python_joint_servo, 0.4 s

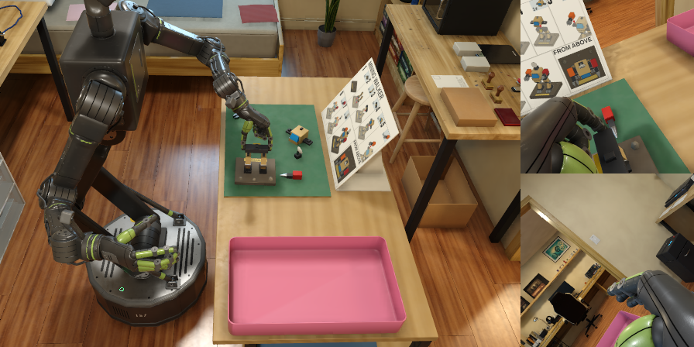R joints -31 11 81 115 115 -57 23, 219 -539 1097, 87 49 4, 49 -87 10, 96, tips 15 -12 123, 21 106 124, 4 106 125, -13 107 122, -28 104 102. L joints 56 20 -74 109 27 -77 88, 458 -62 934, -1 -37 -93, -100 3 0, 48, tips 15 -4 126, 15 -88 127, 6 -45 63, -10 -43 56, -22 -41 51. Torso joints 466. Base. Camera 383 -1183 1963, 6 69 -72, 100 -4 4
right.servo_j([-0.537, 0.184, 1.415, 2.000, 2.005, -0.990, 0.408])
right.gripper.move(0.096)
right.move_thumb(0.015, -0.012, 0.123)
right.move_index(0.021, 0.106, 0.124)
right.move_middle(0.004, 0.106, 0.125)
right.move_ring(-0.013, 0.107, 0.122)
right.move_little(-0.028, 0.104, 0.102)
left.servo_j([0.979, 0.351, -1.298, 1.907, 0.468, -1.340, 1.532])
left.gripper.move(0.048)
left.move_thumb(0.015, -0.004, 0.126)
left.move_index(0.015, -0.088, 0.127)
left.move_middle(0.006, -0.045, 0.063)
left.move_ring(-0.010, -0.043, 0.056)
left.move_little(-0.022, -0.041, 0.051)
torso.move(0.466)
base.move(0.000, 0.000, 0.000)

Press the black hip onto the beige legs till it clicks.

left.servo_j([0.977, 0.358, -1.296, 1.914, 0.469, -1.340, 1.531])
left.gripper.move(0.032)
left.move_thumb(0.016, -0.034, 0.123)
left.move_index(0.017, -0.058, 0.124)
left.move_middle(0.006, -0.045, 0.064)
left.move_ring(-0.011, -0.042, 0.056)
left.move_little(-0.021, -0.041, 0.051)
